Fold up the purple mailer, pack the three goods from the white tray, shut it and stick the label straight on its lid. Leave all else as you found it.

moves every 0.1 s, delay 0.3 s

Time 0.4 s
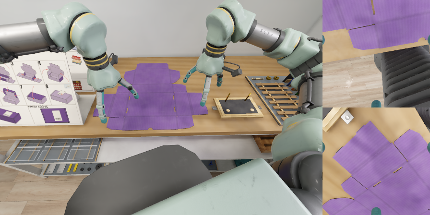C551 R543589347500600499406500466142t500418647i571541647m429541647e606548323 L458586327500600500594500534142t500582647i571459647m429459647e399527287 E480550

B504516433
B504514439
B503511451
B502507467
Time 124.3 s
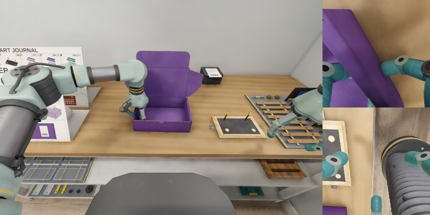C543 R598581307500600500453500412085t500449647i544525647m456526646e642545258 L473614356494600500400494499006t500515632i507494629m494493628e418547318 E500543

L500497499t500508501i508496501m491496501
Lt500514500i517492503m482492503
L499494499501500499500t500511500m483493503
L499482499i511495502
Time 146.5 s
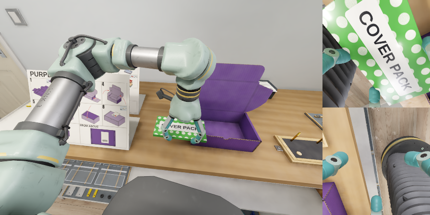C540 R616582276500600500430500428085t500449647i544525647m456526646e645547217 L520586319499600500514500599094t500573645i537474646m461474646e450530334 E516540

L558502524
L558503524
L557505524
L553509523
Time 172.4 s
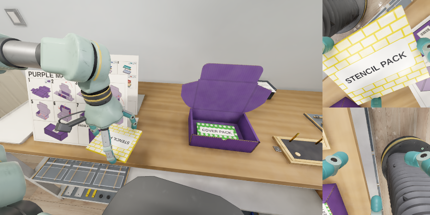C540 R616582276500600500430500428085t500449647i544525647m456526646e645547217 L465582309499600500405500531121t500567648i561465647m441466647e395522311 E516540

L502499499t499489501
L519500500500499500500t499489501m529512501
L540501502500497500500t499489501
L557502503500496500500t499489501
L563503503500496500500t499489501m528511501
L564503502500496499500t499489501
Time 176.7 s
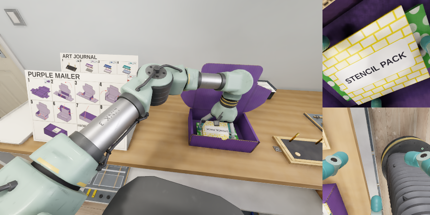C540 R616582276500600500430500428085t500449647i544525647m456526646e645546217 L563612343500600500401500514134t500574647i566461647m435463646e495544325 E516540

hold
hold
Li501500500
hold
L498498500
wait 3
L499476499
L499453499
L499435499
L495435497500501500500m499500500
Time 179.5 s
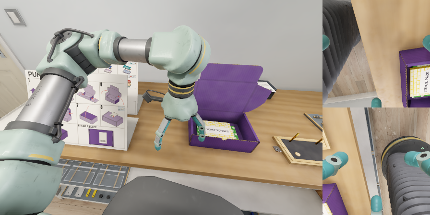C540 R616582276500600500430500428085t500449647i544525647m456526646e645547217 L510580312501600501485500599136t500576647i566462647m434462647e443527333 E516540

L438502502500541501500e437513482
L439501502500541501500e435508475
L439501502500541501500e435508469
L443501502500539501500e439508466
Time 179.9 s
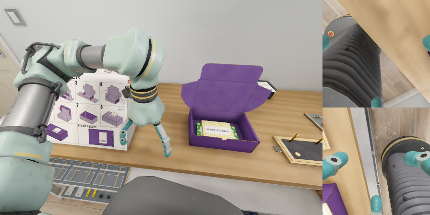C540 R616582276500600500430500428085t500449647i544525647m456526646e645547217 L486580309501600500541499591136t500576647i566462647m434462647e418536329 E516540

L460500501500527500500e460506474
Le481503487
hold
hold
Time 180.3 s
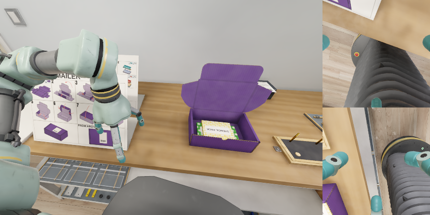C540 R616582276500600500430500428085t500449647i544525647m456526646e645547217 L468580310500600500576500565136t500576647i566462647m434462647e400538321 E516540

L500499500500500501500
L499499499
hold
hold
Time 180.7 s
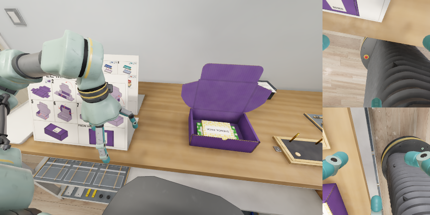C540 R616582276500600500430500428085t500449647i544525647m456526646e645547217 L463581310500600500583500556136t500576647i566462647m434462647e395538317 E516540

B499504500
B498512500
B497521500
B496529500
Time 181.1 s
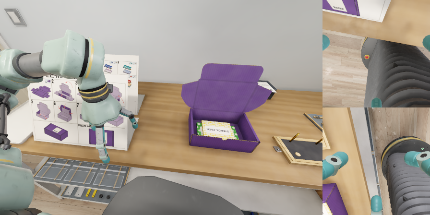C540 R616582276500600500430500428085t500449647i544525647m456526646e645547217 L463581310500600500583500556136t500576647i566462647m434462647e395538317 E516540

B494537500
B493545500
B492552501
B492557501
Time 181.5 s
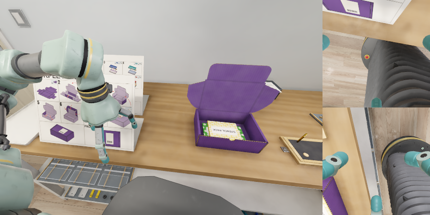C540 R615582276500600500430500428085t500449647i544525647m456526646e646546217 L462581311500600500583500556136t500576647i566462647m434462647e396538317 E516540

B491562500
B490567500
B489570501
B489572501
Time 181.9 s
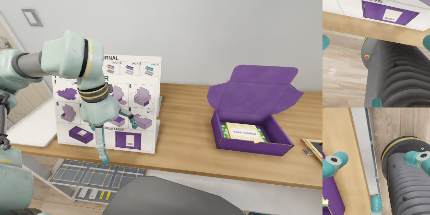C540 R616582276500600500430500428085t500449647i544525647m456526646e648547217 L463581310500600500583500556136t500576647i566462647m434462647e398538317 E516540

B489573500
B489573500
B489572501
B490570501
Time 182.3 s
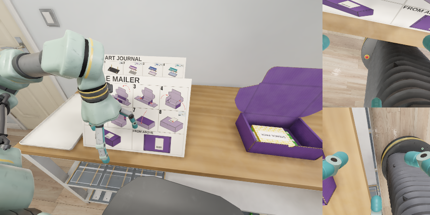C540 R616582276500600500430500428085t500449647i544525647m456526646e645547217 L463581310500600500583500556136t500576647i566462647m434462647e395538317 E516540

B490567500
B491562500
B491557501
B492551501
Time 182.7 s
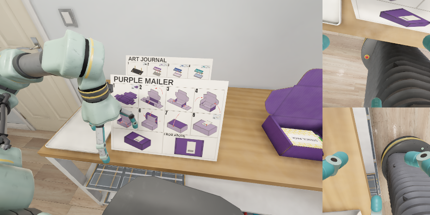C540 R616582276500600500430500428085t500449647i544525647m456526646e649547216 L463581310500600500583500556136t500576647i566462647m434462647e399538317 E516540

B493544500
B495536500
B496528500
B497520500
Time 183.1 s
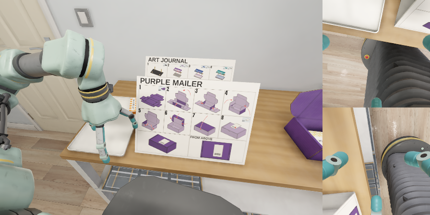C540 R616582276501600500430500428085t500449647i544525647m456526646e649547217 L463581310500600500583500556136t500576647i566462647m434462647e399538317 E516540

B498512500
hold
hold
hold
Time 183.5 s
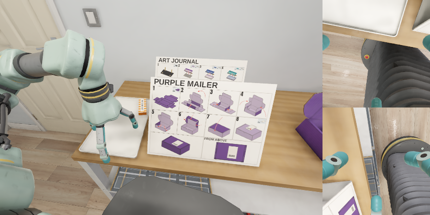C540 R617582276501600500430500428085t500449647i544525647m456526646e647547217 L463581310500600500583500556136t500576647i566462647m434462647e397538317 E516540

hold
hold
hold
L497501519500503500500t500492500i494503500m507504500e497504499
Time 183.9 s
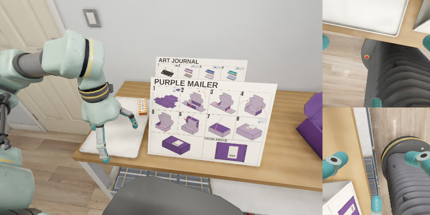C540 R616582276500600500430500428085t500449647i544525647m456526646e645547217 L463581310500600500583500556136t500576647i566462647m434462647e395538317 E516540

L495504539500507500500t500488500i490506500m511506500e497509499
L494506555500509500500t500489500i490506500m510506500
L493506557500509500500t500493500i490505500m510506500
L493506557501509500500t500496500i490506500m511506500
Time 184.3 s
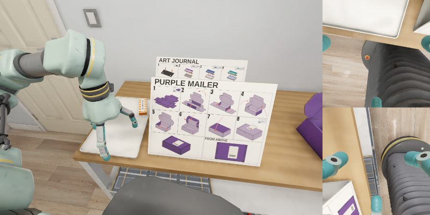C540 R616582276500600500430500428085t500449647i544525647m456526646e645547217 L463581314500600500584500554127t500571647i562464647m438465647e395538317 E516540

L493506557501509500500t500496500i490506500m511506500e506513507
L495507557501510500500t500494500i492505500m504502500e510510509
L497508557501510500500t500492500i496502500m504502500e515511512
L500509556501510500500t500491500i497501500e521517516
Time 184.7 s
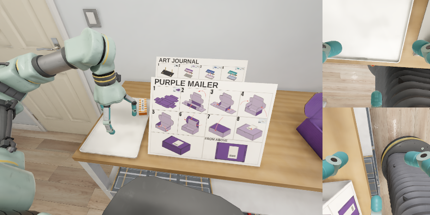C540 R616582276500600500430500428085t500449647i544525647m456526646e645547217 L460584337500600499590500543098t500561647i548472647m453473647e396545319 E516540

L503511556501510500500t500501500i495503500m505503500e526519518
L507513555501509500500t500493500i484509498m516509498
L510515554501509500500t500497500i500500499m501500500
L513516554501509500500t500491499i494503499m506503499
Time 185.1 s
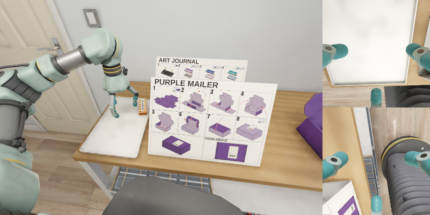C540 R616582276500600500430500428085t500449647i544525647m456526646e645547217 L460587357500600499595500532085t500552647i543475647m457475647e402549324 E516540

L514516553501510499500t500501500i508496501m492496501
L514517553502510500500t500502500
L514516549502509500500t500503500
L509511533501506500500e543516511
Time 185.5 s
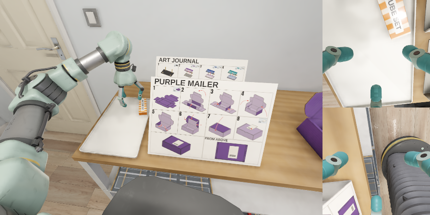C540 R616582276500600500430500428085t500449647i544525647m456526646e645546217 L463592375500600499597500523072t500547646i537479646m463479646e412553329 E516540

L505505515i501499500
hold
hold
hold
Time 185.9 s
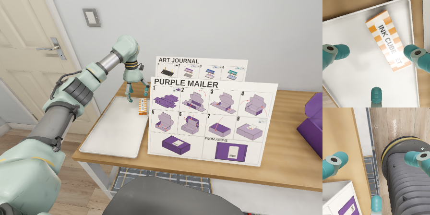C541 R616582276500600500430500428085t500449647i544525647m456526646e645547216 L467597390500600499599500513083t500550646i543476647m457476647e429559334 E516540

hold
hold
L500499499
L501499499
hold
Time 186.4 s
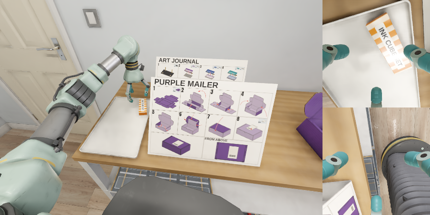C540 R616582276500600500430500428085t500449647i544525647m456526646e645547216 L468598391500600500599500513083t500550646i543475647m457476647e430561335 E516540

hold
hold
L503518498
L507535498500501500500
L508542497
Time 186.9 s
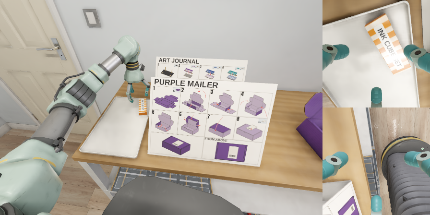C540 R616582276500600500430500428085t500449647i544525647m456526646e645547216 L468598391500600500599500513083t500550646i543475647m457476647e431561335 E516540

L505532499
L501523499501500500500
L500517498
L499510498
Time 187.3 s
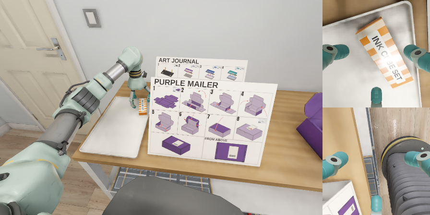C540 R616582276500600500430500428085t500449647i544525647m456526646e645547216 L470609390500600499599500512083t500550646i543475647m457476647e432568334 E516540

hold
L499501499
Lm500499500
hold
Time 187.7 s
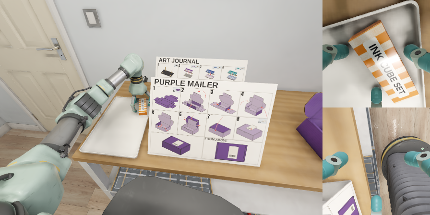C540 R616582276500600500430500428085t500449647i544525647m456526646e645547217 L471615390500600500599500512083t500550646i543475647m457476647e432573334 E516540

Lt500496500i497502500m504502500
Lt500495500i496503500
Lt500495500
Lt500495498i496503499m505502500
Lt500495496i496502498m505502499
Lt500495494i496502496
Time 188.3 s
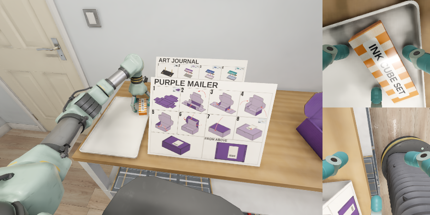C540 R616582276500600500430500428085t500449647i544525647m456526646e645547217 L471615390500600500599500512080t500547646i542476647m458476647e432573334 E516540

Lt500495494i495503494m504503498
Lt500495494i495503494m506504494
Lt500496495i496502494
Lt500499500i496502494m504502494
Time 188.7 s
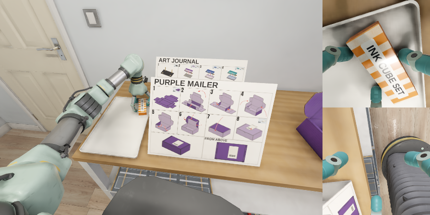C540 R616582276500600500430500428085t500449647i544525647m456526646e645547217 L471615390500600500599500512068t500540641i536479644m461477646e432573334 E516540

Lt500503504i501500501m504502494
Lm505503494
L499498499m505503495
Lm504503497
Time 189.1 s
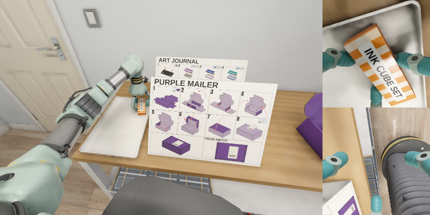C540 R616582276500600500430500428085t500449647i544525647m456526646e645547216 L471616390500600500599500512059t500537637i531481637m467481640e432574333 E516540

Lm504503498
Lt500498500i499500500m499500500
Lt500491495i492504498m504503498
Lt500486493i486508495m509506496
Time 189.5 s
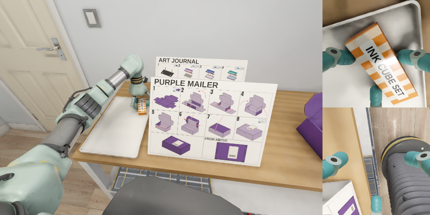C540 R616582276500600500430500428085t500449647i544525647m456526646e645547216 L471615390500600500599500512057t500540641i533481640m473484633e432574334 E516540

Lt500484492i483510492m514509492
Li488509495m512509493
Lt500485492i494508495m509511493
Li498508497m505511495
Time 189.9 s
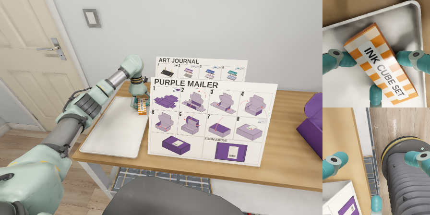C540 R616582276500600500430500428085t500449647i544525647m456526646e645547216 L471615390500600500599500512050t500537639i528482638m475484633e432574334 E516540

Lt500485494i499508498
Lm502511497
hold
hold
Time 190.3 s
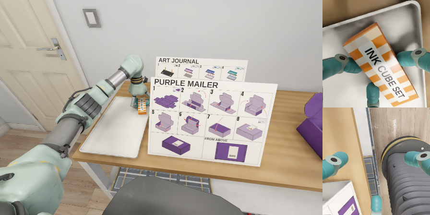C540 R616582276500600500430500428085t500449647i544525647m456526646e645547216 L471615390500600500599500512042t500537637i520484635m482484630e432574334 E516540

Li500508498m502512496
L498498499
Li501508499m501513496
hold
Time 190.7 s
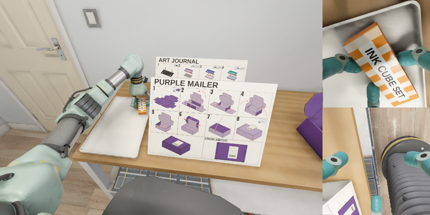C540 R616582276500600500430500428085t500449647i544525647m456526646e645547216 L471615390500600500599500512042t500538638i520484635m482485630e432574334 E516540

hold
L499488498i502508499m501513496
L499476498
L499460499i503509499
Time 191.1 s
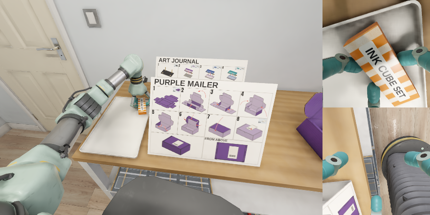C540 R616582276500600500430500428085t500449647i544525647m456526646e645547216 L470615390500600500599500512042t500538638i520485635m481485630e432574333 E516540

L499450499
L499443499
L499444499
L499460499t500483493i504509499m500512496
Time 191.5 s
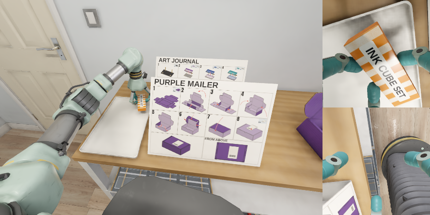C540 R616582276500600500430500428085t500449647i544525647m456526646e645547216 L470606390500600500599500512042t500538638i521485635m482485630e432569334 E516540

hold
hold
hold
hold
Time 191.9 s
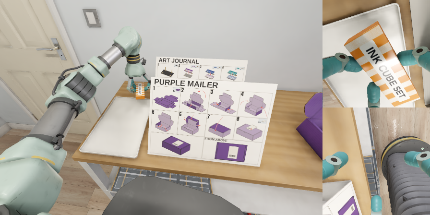C540 R616582276500600500430500428085t500449647i544525647m456526646e645547217 L470589390500600500599500512042t500538638i522485635m482485630e432555336 E516540

hold
L492495478500491500500
L484493458500481500500
L476491442500474500500
L475492438499473499500
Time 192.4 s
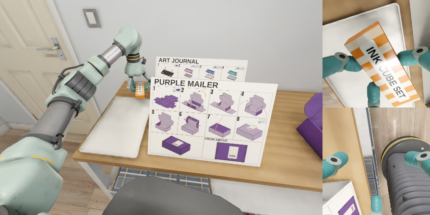C540 R616582276500600500430500428085t500449647i544525647m456526646e645547216 L470589390500600500599500512043t500538638i522486635m482485629e431554335 E516540

L478492436499473499500
L482493436499472500500
L488493435499471500500
L493494435499470500500
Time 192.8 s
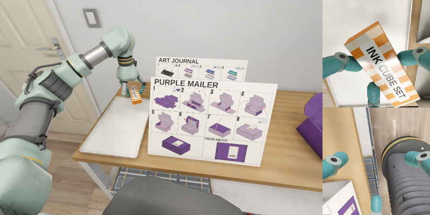C540 R616582276500600500430500428085t500449647i544525647m456526646e645547216 L464587374500600501593500537043t500538638i522486635m482485629e414551330 E516540

L499494435499470499500
L503494435499470499500
L505494435499470499500
L506494435499470500500
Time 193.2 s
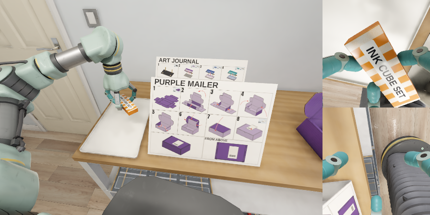C540 R616582276500600500430500428085t500449647i544525647m456526646e645547217 L460585351500600501574499567043t500538638i522486635m482485629e399544321 E516540

L506494435499471500500
L506495439499472500500
L503496457499480500500
L501497478
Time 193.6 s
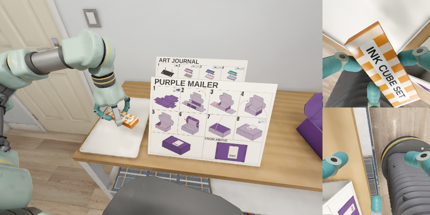C540 R616582276500600500430500428085t500449647i544525647m456526646e645547217 L461583326500600501541499591043t500538638i522486635m482485629e393535315 E516540

hold
L500499499
hold
hold
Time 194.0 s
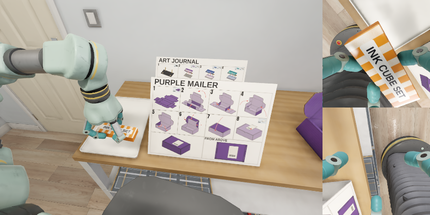C540 R616582276500600500430500428085t500449647i544525647m456526646e645547217 L462582312500600501521499598043t500538638i522486635m482485629e393531314 E516540

hold
L500499499
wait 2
L500498499i504509500m500512498 B500499500
B501494501
